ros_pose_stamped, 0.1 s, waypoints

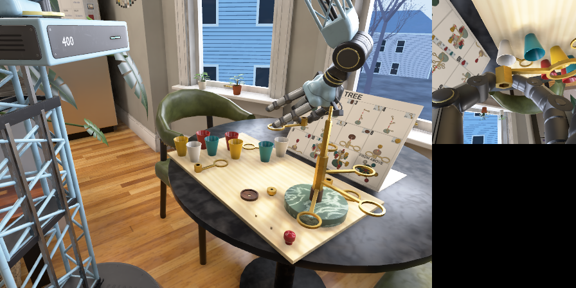R 720 365 205, -25 49 -83, -93 -36 7, 17, tips 0 -22 175, 30 119 162, 0 19 177, -30 126 155. Base. Camera 531 -562 513, -11 91 -41, 99 12 -1
pose: {position: {x: 0.7195, y: 0.3646, z: 0.2054}, orientation: {x: -0.783, y: 0.552, z: 0.256, w: 0.133}}
gripper: {position: 0.0175}
thumb: {thumb_x: 0.0000, thumb_y: -0.0217, thumb_z: 0.1748}
index: {index_x: 0.0303, index_y: 0.1185, index_z: 0.1625}
middle: {middle_x: 0.0000, middle_y: 0.0190, middle_z: 0.1767}
ring: {ring_x: -0.0303, ring_y: 0.1264, ring_z: 0.1552}
base: {forward: 0.0000, left: 0.0000, turn_left: 0.000}

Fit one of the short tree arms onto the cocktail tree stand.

pose: {position: {x: 0.7215, y: 0.3075, z: 0.2739}, orientation: {x: -0.651, y: 0.702, z: 0.226, w: 0.178}}
gripper: {position: 0.0027}
thumb: {thumb_x: 0.0000, thumb_y: -0.0029, thumb_z: 0.1666}
index: {index_x: 0.0303, index_y: 0.1192, index_z: 0.1615}
middle: {middle_x: 0.0000, middle_y: -0.0110, middle_z: 0.1627}
ring: {ring_x: -0.0303, ring_y: 0.1260, ring_z: 0.1558}
base: {forward: -0.0001, left: 0.0000, turn_left: 0.000}
